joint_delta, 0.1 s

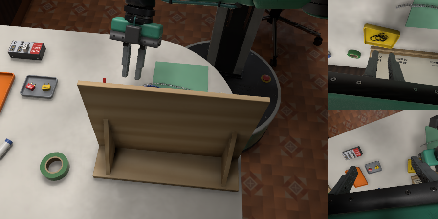R joints 7 115 11 122 121 -91 34, 388 -422 270, 0 0 -100, 0 100 0, 110. L joints 105 -20 -104 89 -112 84 -68, 493 -254 100, 62 0 -79, 0 100 0, 20. Torso joints 525. Camera 937 -82 713, -51 -10 -86, -23 97 2

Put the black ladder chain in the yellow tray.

done
